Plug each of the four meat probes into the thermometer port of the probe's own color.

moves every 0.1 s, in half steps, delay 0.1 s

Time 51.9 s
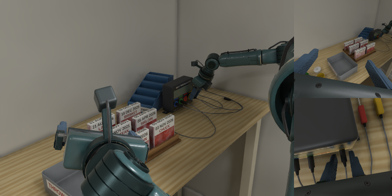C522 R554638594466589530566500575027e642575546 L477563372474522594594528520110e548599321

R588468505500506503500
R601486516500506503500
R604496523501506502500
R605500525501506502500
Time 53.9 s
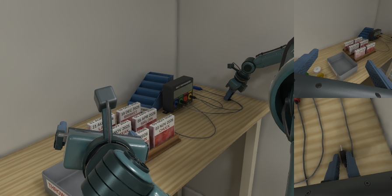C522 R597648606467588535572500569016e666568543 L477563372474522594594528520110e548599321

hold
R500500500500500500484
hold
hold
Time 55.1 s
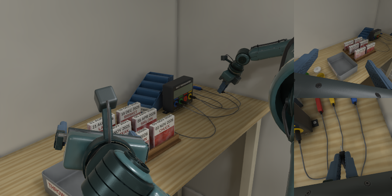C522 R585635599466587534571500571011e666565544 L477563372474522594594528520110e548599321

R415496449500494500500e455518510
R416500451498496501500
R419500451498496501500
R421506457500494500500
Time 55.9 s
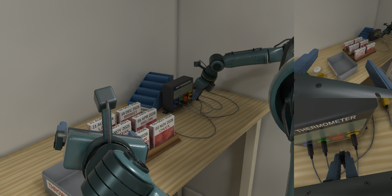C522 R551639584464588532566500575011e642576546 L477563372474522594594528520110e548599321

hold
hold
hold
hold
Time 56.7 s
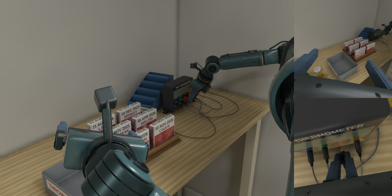C522 R549640586464588532566500575011e639577546 L477563372474522594594528520110e548599321

R489500511
R487500513501500502500
R485498514
R484498515
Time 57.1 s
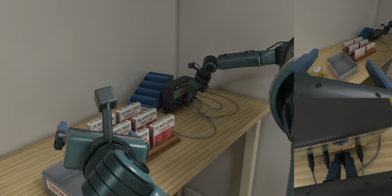C522 R547640587464588532566500575011e636578545 L477563372474522594594528520110e548599321

R481498518
R479498519
R481498518504500505500
R483498518
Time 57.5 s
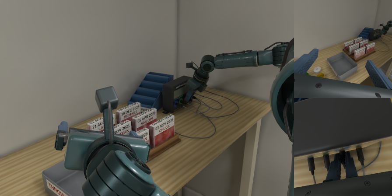C522 R546640588465589531566500575011e633578545 L477562371474522594594528520110e548599321

R492498509
R501498502504500505500
R503498498
hold
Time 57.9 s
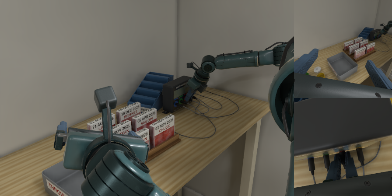C522 R546640588464588532566500575011e635578545 L477563372474522594594528520110e548599321

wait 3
R502498499
hold
R502498499500500500516
hold
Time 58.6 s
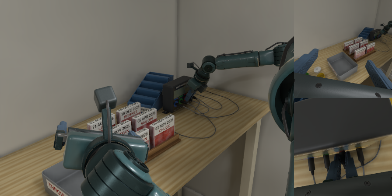C522 R546640588463587532566500575011e635578545 L477563372474522594594528520110e548599321

hold
hold
hold
R508488494
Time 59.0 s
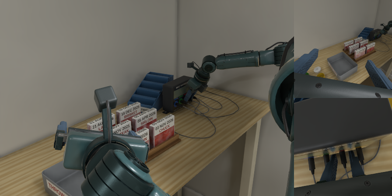C522 R546640588463587532566501575027e635578545 L477563372474522594594528520110e548599321

R517472487
R526456478
R532444470503500500500
R540438467504500502500
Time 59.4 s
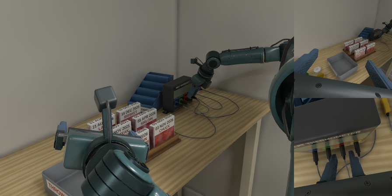C522 R551631584463587533566500575027e643574547 L477563372474522594594528520110e548599321

R541438465502500503500
R539444465502500503500
R534452469502500503500
R521472481
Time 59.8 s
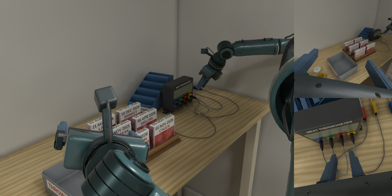C522 R560618576461585535566499575027e655567546 L477563372474522594594528520110e548599321

hold
R500500500
hold
hold
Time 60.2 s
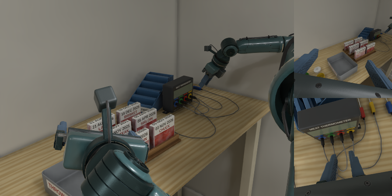C522 R561617575461585535566500575027e657567546 L477563372474522594594528520110e548599321

hold
hold
hold
hold
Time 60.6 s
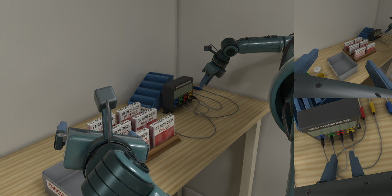C522 R561617575461585535566500575027e657567546 L477563372474522594594528520110e548599321

hold
hold
hold
hold
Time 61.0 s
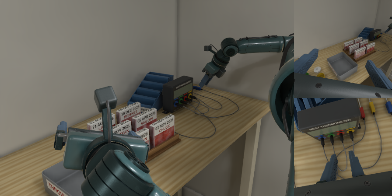C522 R561617575461585535566500575027e657567546 L477563372474522594594528520110e548599321

done
